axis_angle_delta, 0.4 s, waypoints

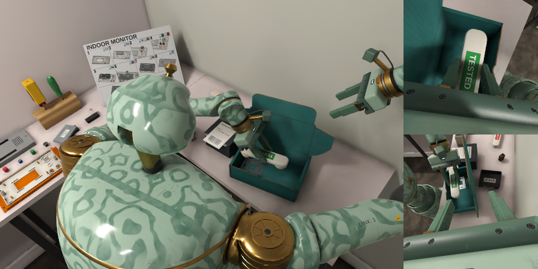R 548 -269 317, -1 70 -72, 100 3 1, 66. L 459 -108 116, 2 -58 -81, -100 -2 -1, 37. Base. Camera -126 -300 891, 54 40 -74, 50 -86 -11

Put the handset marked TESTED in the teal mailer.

right position: 0.0 0.0 0.0
left position: 1.1 -1.2 -3.1; rotation: -0.69 -0.57 0.45 0.3; gripper: 3.3
base: 0.0 0.0 0.0
